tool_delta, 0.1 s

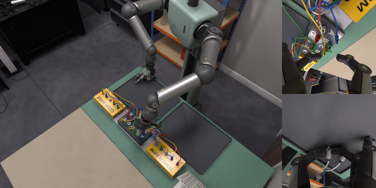R 34 1269 1055, -7 100 0, -99 -7 -7, 7, tips 0 -14 126, 23 94 137, 0 11 128, -23 93 137. L -29 1133 574, -26 96 12, -29 4 -96, 36, tips 0 28 129, 23 -103 129, 0 -26 130, -23 -102 129. Base. Camera 1271, -1 81 59, 100 1 0

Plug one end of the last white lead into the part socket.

R499499503502500500493t500515493i500494504m500476484r500494504 L500500500500500500499t500500500i500500500m500500500r500499499 B500500500
